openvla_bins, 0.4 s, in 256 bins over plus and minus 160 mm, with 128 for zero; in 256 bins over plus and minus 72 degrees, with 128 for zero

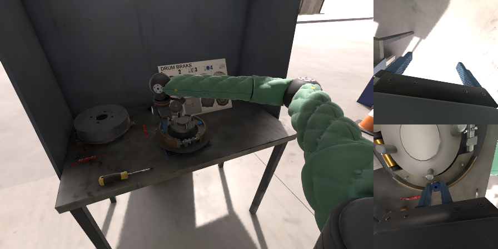R -102 12 820, -1 81 59, 37 55 -75, 21. L -701 199 240, 0 81 59, -88 28 -39, 110. Base. Head -29 36. Camera 1402, 0 -81 -59

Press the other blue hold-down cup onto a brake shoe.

128 135 133 128 128 128 0 128 128 128 128 128 128 255 128 128 128 128 128
